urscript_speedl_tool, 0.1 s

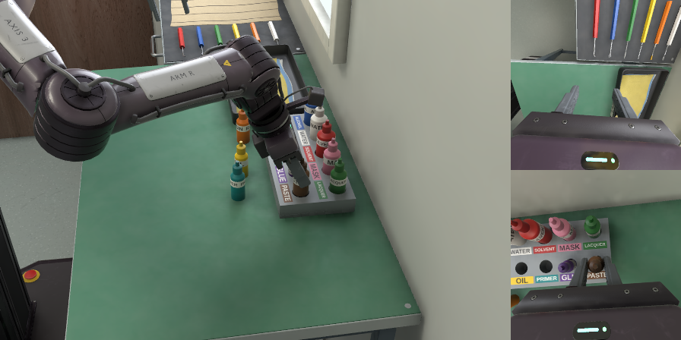R 79 735 922, 41 91 5, 13 0 -99, 28. L -201 659 1444, 20 98 2, 97 -21 13, 60. Base. Camera 1610, 0 62 79, 100 1 0

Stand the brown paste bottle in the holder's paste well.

speedl(in_tool([-0.009, -0.002, 0.023, 0.00, 0.00, 0.00]), a=5) # right
rq_move(199) # right
speedl(in_tool([0.000, 0.000, 0.000, 0.00, 0.00, 0.00]), a=5) # left
rq_move(116) # left
set_base([0.000, 0.000, 0.00])
